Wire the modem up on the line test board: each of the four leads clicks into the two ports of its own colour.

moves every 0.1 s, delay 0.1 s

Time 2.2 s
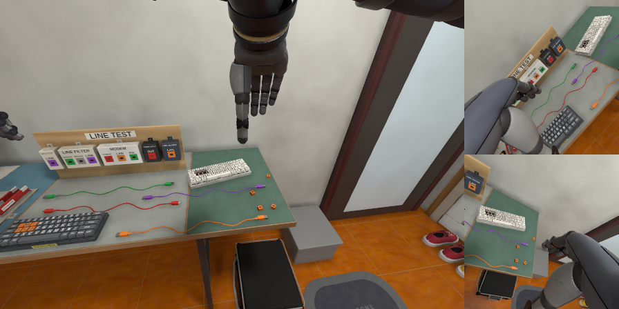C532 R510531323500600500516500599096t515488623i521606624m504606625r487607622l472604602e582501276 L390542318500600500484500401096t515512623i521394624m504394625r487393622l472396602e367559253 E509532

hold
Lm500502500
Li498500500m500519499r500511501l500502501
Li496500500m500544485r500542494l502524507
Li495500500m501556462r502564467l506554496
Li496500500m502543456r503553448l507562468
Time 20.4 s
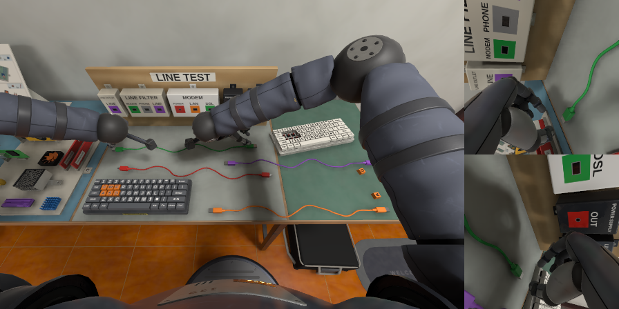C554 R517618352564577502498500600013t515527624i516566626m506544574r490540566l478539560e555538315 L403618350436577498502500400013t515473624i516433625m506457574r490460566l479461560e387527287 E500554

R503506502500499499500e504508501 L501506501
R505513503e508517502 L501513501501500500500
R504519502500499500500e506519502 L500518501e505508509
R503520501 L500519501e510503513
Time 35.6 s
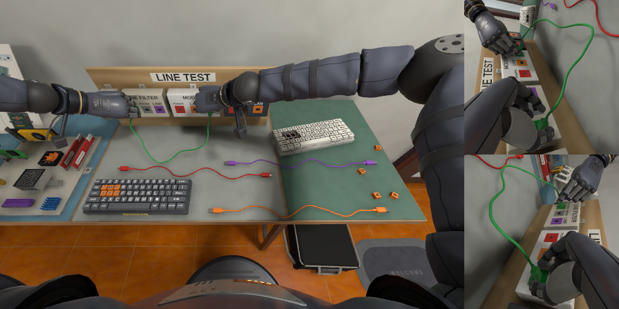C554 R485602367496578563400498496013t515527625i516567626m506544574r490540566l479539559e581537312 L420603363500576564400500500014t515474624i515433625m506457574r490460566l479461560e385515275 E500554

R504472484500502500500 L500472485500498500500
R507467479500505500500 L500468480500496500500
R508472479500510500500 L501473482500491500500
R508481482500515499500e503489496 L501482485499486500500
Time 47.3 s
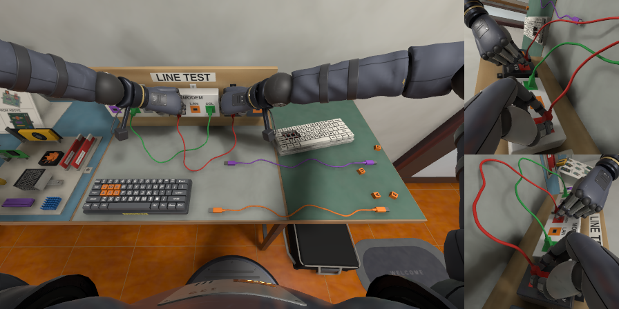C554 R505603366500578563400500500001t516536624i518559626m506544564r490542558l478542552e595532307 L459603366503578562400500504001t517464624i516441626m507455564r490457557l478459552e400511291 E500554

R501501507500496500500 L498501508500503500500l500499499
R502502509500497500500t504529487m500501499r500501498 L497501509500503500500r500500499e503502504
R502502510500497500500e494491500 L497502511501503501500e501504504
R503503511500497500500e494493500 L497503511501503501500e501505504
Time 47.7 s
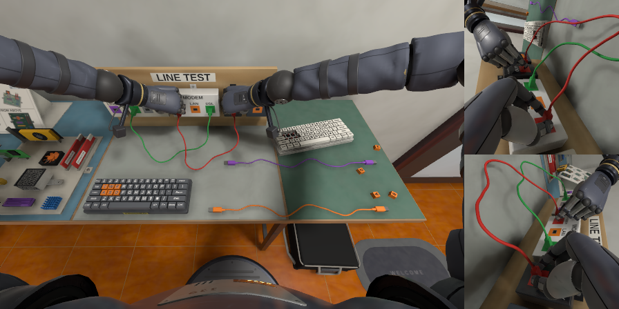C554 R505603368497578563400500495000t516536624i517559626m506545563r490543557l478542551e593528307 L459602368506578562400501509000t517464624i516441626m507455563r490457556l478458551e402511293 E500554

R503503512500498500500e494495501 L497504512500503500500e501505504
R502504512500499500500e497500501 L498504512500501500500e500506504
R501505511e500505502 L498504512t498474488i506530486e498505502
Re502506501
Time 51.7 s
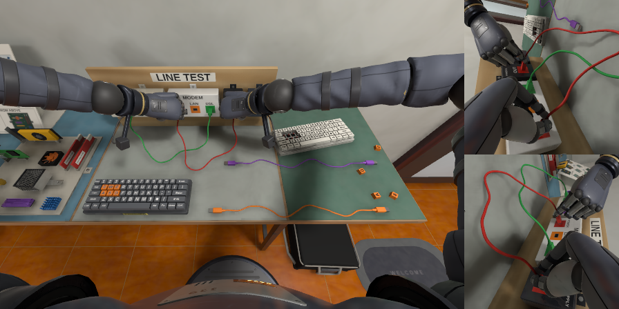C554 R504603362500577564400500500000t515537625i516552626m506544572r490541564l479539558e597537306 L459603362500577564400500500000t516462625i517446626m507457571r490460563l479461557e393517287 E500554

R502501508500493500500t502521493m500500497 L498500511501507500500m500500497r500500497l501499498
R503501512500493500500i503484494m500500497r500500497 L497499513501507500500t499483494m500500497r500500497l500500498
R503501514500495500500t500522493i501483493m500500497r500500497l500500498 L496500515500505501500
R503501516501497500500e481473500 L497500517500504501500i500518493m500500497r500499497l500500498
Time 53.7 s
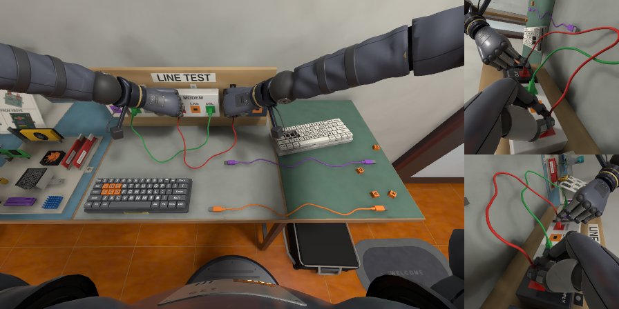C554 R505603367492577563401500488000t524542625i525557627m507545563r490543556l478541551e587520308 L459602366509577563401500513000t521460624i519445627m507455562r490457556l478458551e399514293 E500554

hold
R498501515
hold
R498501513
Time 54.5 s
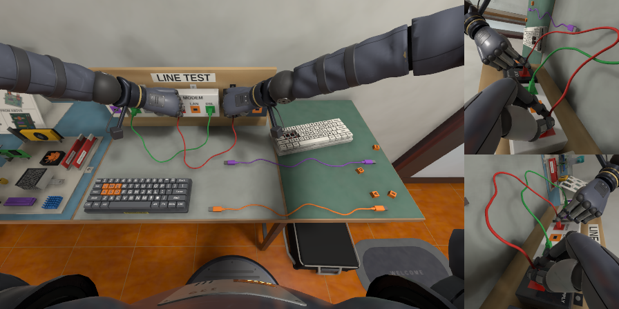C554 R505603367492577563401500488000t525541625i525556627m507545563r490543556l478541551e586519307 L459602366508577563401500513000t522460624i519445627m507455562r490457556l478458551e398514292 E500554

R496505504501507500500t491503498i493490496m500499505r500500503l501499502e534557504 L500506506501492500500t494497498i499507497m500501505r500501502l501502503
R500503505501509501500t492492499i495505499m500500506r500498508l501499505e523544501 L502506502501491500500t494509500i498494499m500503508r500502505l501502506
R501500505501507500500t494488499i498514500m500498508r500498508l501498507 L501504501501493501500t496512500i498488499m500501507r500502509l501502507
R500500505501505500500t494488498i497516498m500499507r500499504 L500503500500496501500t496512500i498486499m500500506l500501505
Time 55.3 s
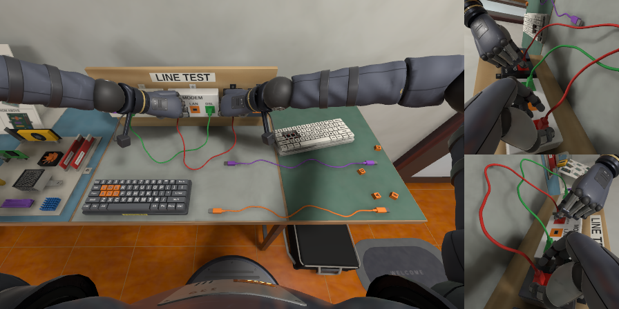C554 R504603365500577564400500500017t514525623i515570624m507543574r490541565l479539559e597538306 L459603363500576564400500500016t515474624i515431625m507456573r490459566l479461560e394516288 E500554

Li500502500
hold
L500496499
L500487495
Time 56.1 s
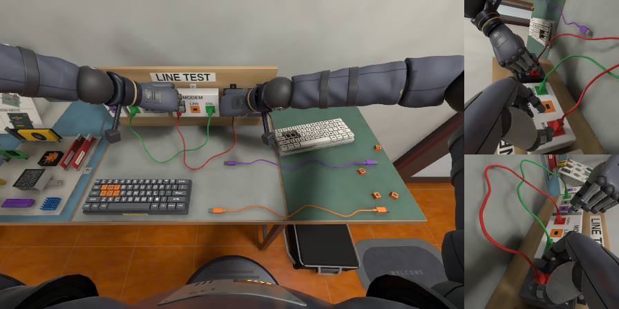C554 R504604365500577564400500500014t515527624i515567626m507543574r490541566l479539560e597538306 L459592358500576565400500500014t515474625i515433625m507456574r490459566l478461560e395507282 E500554

L500464472
L500467470
L500473470
L500481473
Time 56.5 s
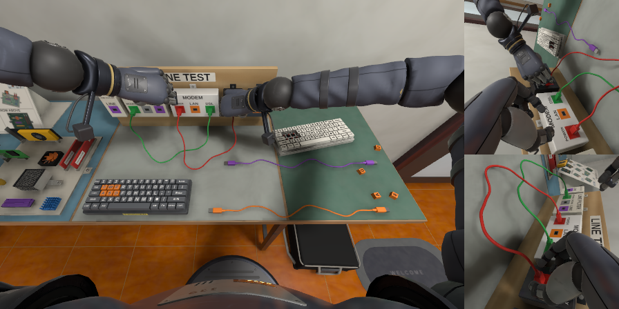C554 R504604365500577564400500500014t515527624i515567626m507543574r490541566l479539560e597538306 L459576345500576565400500500014t515474625i515433625m507456574r490459566l478461560e398492267 E500554

L500490479
L500499486
L500502493
L500502497
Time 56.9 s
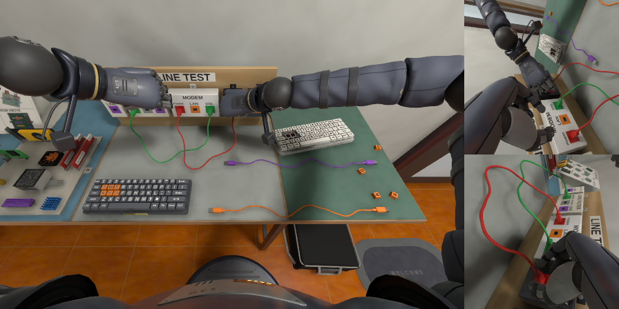C554 R504603365500577564400500500014t515527624i515567626m507543574r490541566l479539560e597538306 L459573337500576565400500500014t515474625i515433625m507456574r490459566l478461560e398488257 E500554

hold
L501500500
hold
R501495498
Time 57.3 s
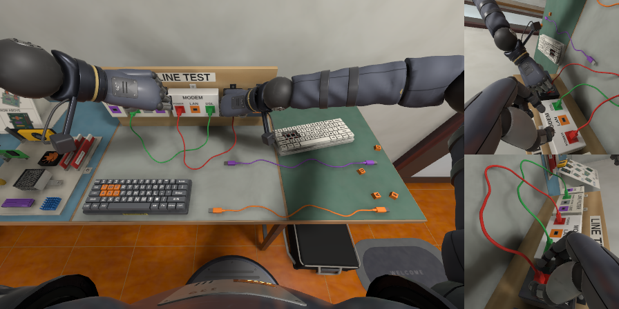C554 R504603365500577564400500500014t515527624i515567626m507543574r490541566l479539560e597538306 L459573337500576564400500500014t515474625i515433625m507456574r490459566l478461560e397488256 E500554

R503485494
R508475489500502500500
R516468483500504500500
R522469481500508500500
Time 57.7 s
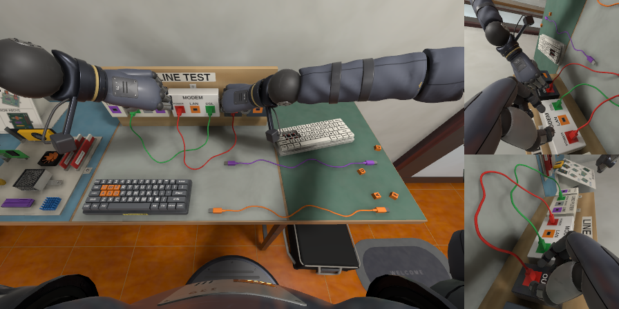C554 R507596361501577564400500502014t515527624i515567626m507543574r490541566l479539560e600534304 L459573337500577564400500500014t515474625i515433625m507456574r490459566l478461560e398488256 E500554

R525475484500513500500
R527481486500517500500
R530485487500519500500
R534488486500520499500e516495485
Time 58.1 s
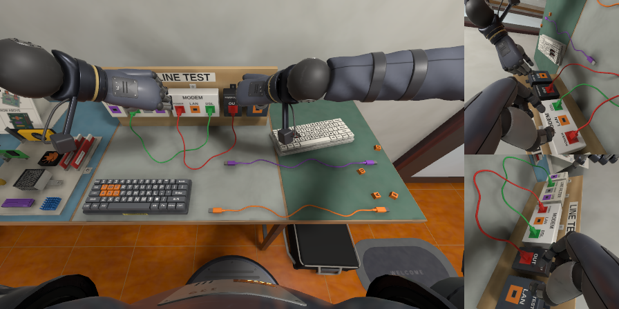C554 R519585354514577563403499523014t515527624i515567626m507543574r490541566l479539560e609530297 L459573337500577564400500500014t515474625i515433625m507456574r490459566l478461560e398488257 E500554

R538490486500519499500e517493482
R542492487500519500500
R545495488500519500500
R548497488499519499500
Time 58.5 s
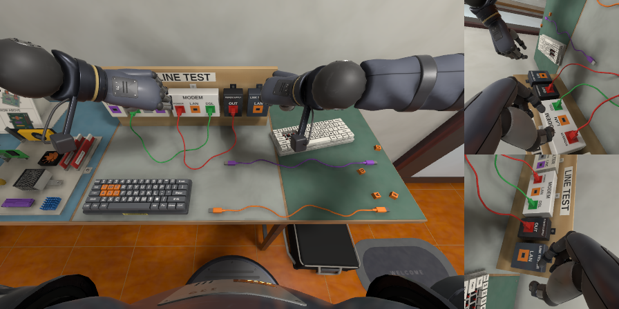C554 R537581348532576556414499550013t515527624i515567626m507543574r490541566l479539560e618529288 L459573337500576564400500500014t515474625i515433625m507456574r490459566l478461560e398488257 E500554

R550500488499519499500e522504474
R551503489500519499500e522505472
R551505491500518500500
R552508492499518500500
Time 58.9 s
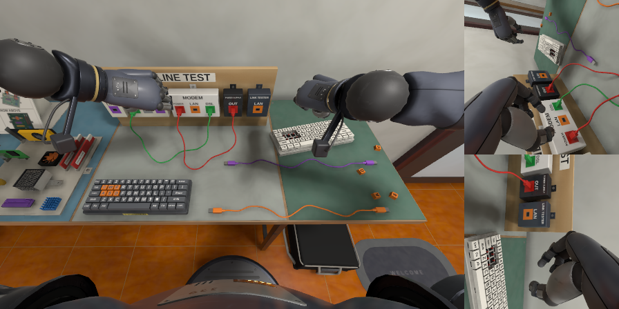C554 R560582342546576545431499573013t515527624i515567626m507543574r490541566l479539560e628531276 L459573337500576564400500500014t515474625i515433625m507456574r490459566l478461560e398488257 E500554

R552511493499518499500
R551514494500518499500
R550516494500518499500
R549518495500518500500
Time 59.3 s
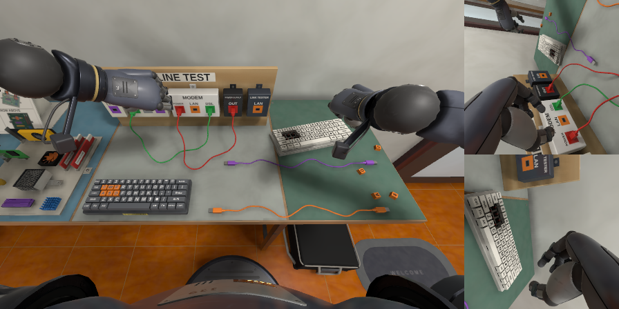C554 R583587338557577530454500589013t515527624i515567626m507543574r490541566l479539560e636539263 L459573337500577564400500500014t515474625i515433625m507456574r490459566l478461560e397488257 E500554

R549521496500518500500e507509479
R546524497500519499500e505509487
R542526498500519499500e503509493
R538532498500518500500e500506499
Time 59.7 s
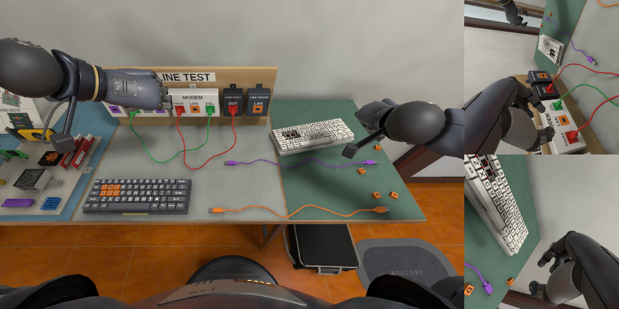C554 R604597336563577513481500598013t515527624i515567626m507543574r490541566l479539560e639545254 L459573337500576564400500500014t515474625i515433625m507456574r490459566l478461560e398488257 E500554

R534535499500515500500
R526535500500510499500
R517532500500505500500
R509526499500501500500
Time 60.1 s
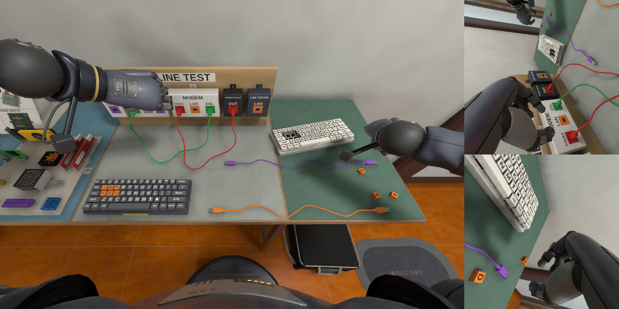C554 R618612335564576500500500600013t515527624i515567626m507543574r490541566l479539560e639547254 L459573337500576564400500500014t515474625i515433625m507456574r490459566l478461560e397488257 E500554

R504519499
R500512500
hold
hold
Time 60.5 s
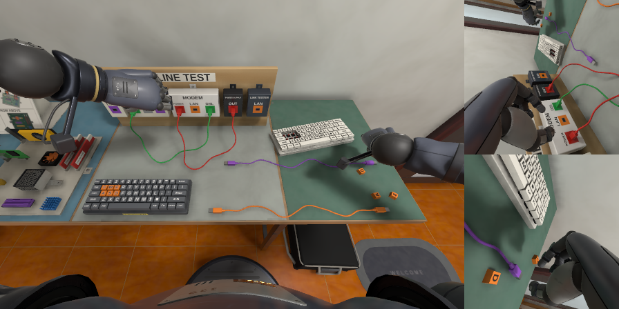C554 R620619335564576500500500600013t515527624i515567626m507543574r490541566l479539560e639549256 L459573337500576564400500500014t515474625i515433625m507456574r490459566l478461560e397488257 E500554

hold
hold
L497498501501499499500
L493495504503497499500
L488491507505495499500
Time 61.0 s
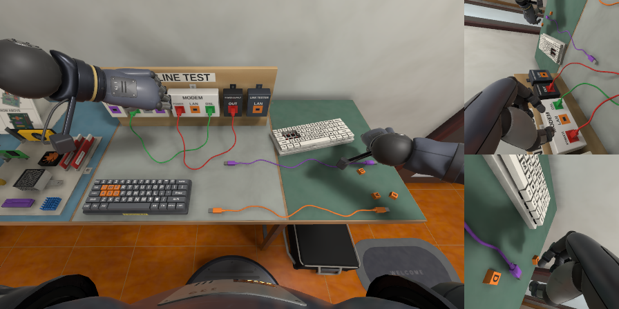C554 R620619335564577500500500600013t515527624i515567626m507543574r490541566l479539560e639549256 L458573337500576565400501499014t515474625i515433625m507456574r490459566l478461560e397488256 E500554

L483488509507493499500
L478487510508491498500
L474486510508489498500
L470486509508487498500e475522479
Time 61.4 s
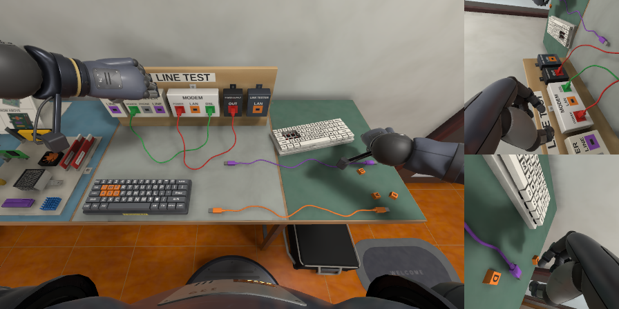C554 R620619335564577500500500600013t515527624i515567626m507543574r490541566l479539560e639549256 L450567342493569572401504487014t515474625i515433625m507456574r490459566l478461560e390493251 E500554

L467487507508486498500e471530478
L466491504506487498500e471536479
L468495501505487498500e472541481
R500500500 L471501498502488498500e473547484
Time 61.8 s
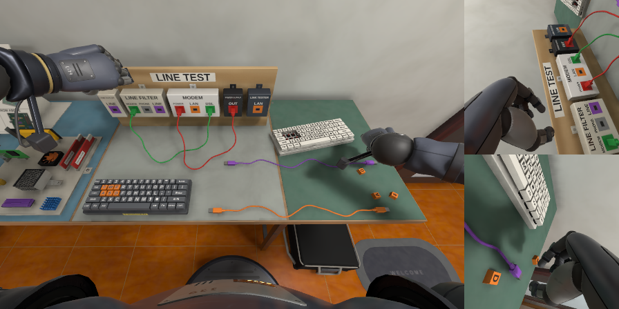C554 R620619335564577500500500600013t515527624i515567626m507543574r490541566l479539560e639549256 L435562345480561577406510468014t515474625i515433625m507456574r490459566l478461560e378505242 E500554

L476506496500490498500e477551489
L484511494497492498500e480554494
L492514492495495498500e484556499
L501517490494500499500e490556505
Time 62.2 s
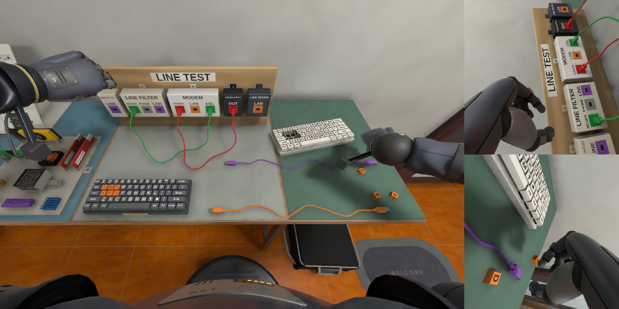C554 R620619335564576500500500600013t515527624i515567626m507543574r490541566l479539560e639549256 L426565342472563572411512455014t515474625i515433625m507456574r490459566l478461560e368527237 E500554

L510517489493504500500e494555510
L517517488492507500500e498552515
Re500503499 L523515488493509500500e502549518
L527512487494512501500e506544521
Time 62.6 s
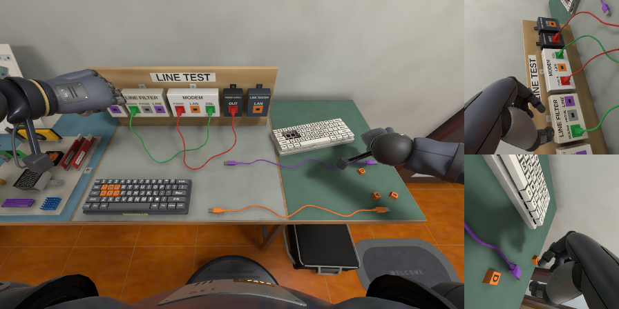C554 R620619335564576500500500600013t515527624i515567626m507543574r490541566l479539560e639549256 L431573337478571567408508461014t515474625i515433625m507456574r490459566l478461560e365552240 E500554

L529510486494514502500e509539524
L529507487495515502500e510534524
L527505488497515502500e511529522
L524503489498514502500e511523520
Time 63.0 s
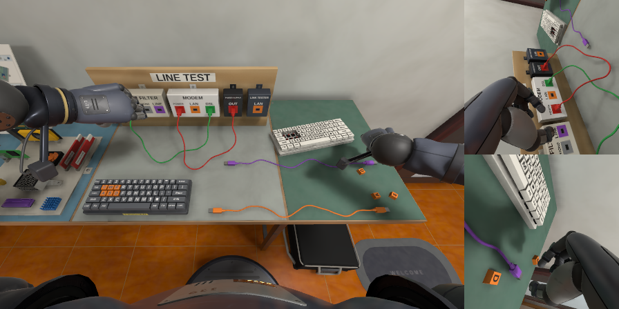C554 R620619335564576500500500600013t515527624i515567626m507543574r490541566l479539560e639550255 L444578331490575565402504481014t515474625i515433625m507456574r490459566l478461560e368569250 E500554

L520501490498512502500e510516519
L515500491499510502500e509512515
L511500494500507501500e506509509
L506500497e504505505
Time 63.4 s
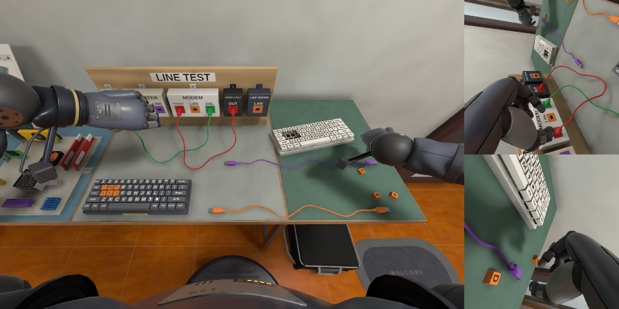C554 R620619335564576500500500600013t515527624i515567626m507543574r490541566l479539560e639550255 L453578327499576565400500498014t515474625i515433625m507456574r490459566l478461560e372577258 E500554

L502500499500501500500
hold
hold
L508502501500496500500
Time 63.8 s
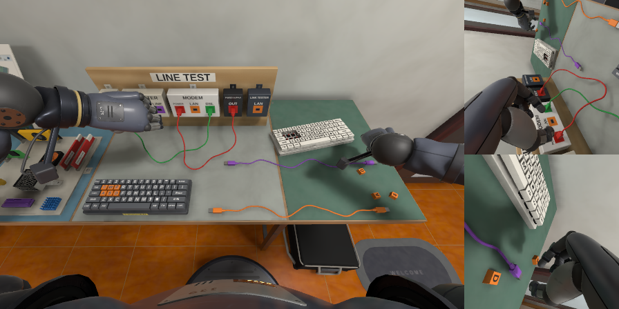C554 R620619335564576500500500600013t515527624i515567626m507543574r490541566l479539560e639550255 L454578327500576565400500500014t515474625i515433625m507456574r490459566l478461560e373579259 E500554

L517505502500491500500
L527509504499487500500
L534511506499483500500
L536511506500481500500
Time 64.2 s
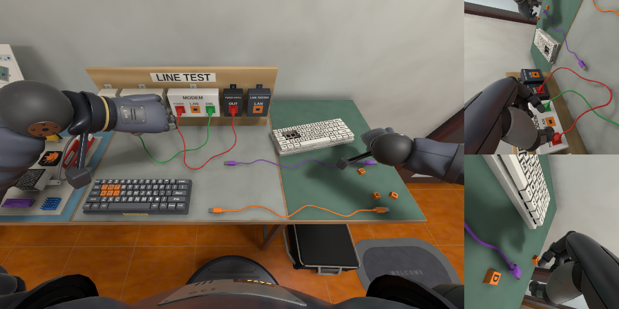C554 R620619335564576500500500600013t515527624i515567626m507543574r490541566l479539560e639550255 L462581328490577563401500485014t515474625i515433625m507456574r490459566l478461560e379583268 E500554

L534511505501481500500
L532512504501481500500
L530512504500481500500
L528513505500481500500
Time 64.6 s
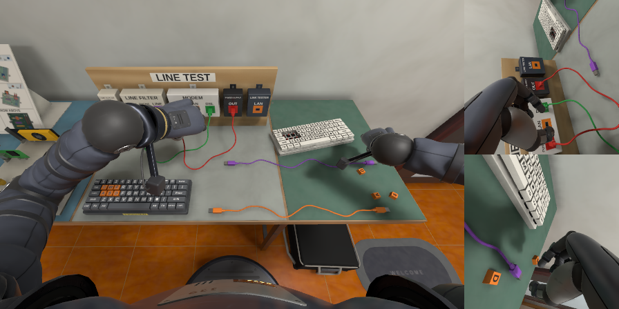C554 R620619335564576500500500600013t515527624i515567626m507543574r490541566l479539560e639550255 L476587330472577558410500457014t515474625i515433625m507456574r490459566l478461560e399591288 E500554

L527513506501481500500
L526513505501482500500
L524514504500482500500
L521513503500484500500e528486519
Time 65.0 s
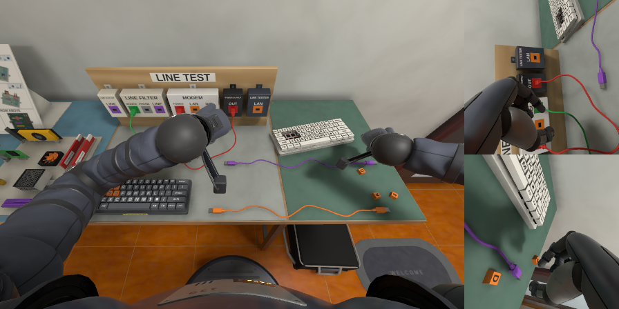C554 R620619335564576500500500600013t515527624i515567626m507543574r490541566l479539560e639550255 L488593332457577548426500433014t515474625i515433625m507456574r490459566l478461560e420595298 E500554

L519512503500485500500e510449532
L516513504500484500500e509429536
L514515504500482500500e519432529
L515516503499481499500e528444520
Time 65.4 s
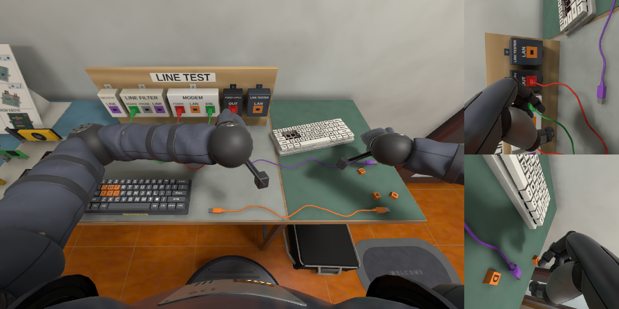C554 R620619335565576500500500600013t515527624i515567626m507543574r490541566l479539560e639550255 L495599333446576536445500417014t515474625i515433625m507456574r490459566l478461560e429577310 E500554

L515516503499481499500e534459512
L513516503500481499500e534470507
L510517503500482499500e534479503
L509517503500482499500e530486501
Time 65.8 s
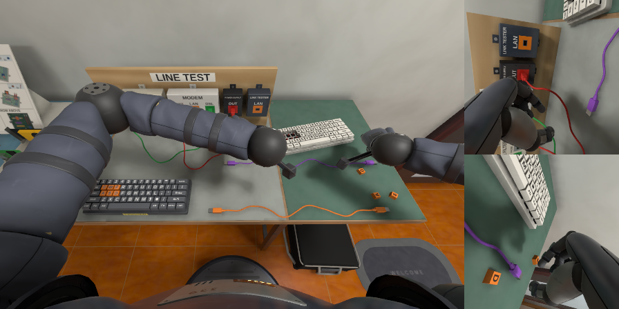C554 R620619335564576500500500600013t515527624i515567626m507543574r490541566l479539560e639550255 L501606334438576519471500404014t515474625i515433625m507456574r490459566l478461560e443558317 E500554

L508517503500481499500e530493499
L507517502500484500500e525500498
L505517502500489500500e516505498
L502516501500494499500e509511498
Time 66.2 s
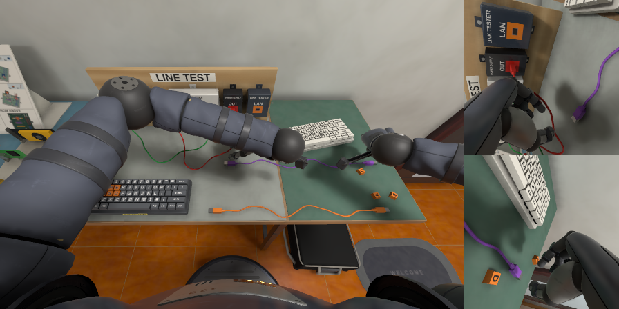C554 R620620335564577500500500600013t515527624i515567626m507543574r490541566l479539560e639550255 L504614334436576503496500400014t515474625i515433625m507456574r490459566l478461560e456554316 E500554

L501514500e501512499
L500511499e501511499
hold
hold
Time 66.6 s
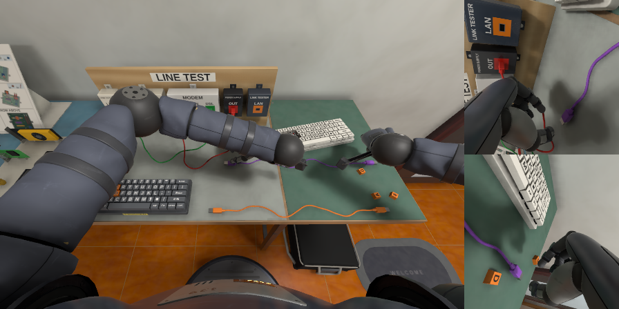C554 R620619335564576500500500600013t515527624i515567626m507543574r490541566l479539560e639550255 L505619334436577500500500400014t515474625i515433625m507456574r490459566l478461560e458559316 E500554

hold
hold
R500506500 L500506501499500500500
R501513500 L499513501e501514498
R501517500 L499517501500500501500e501520497
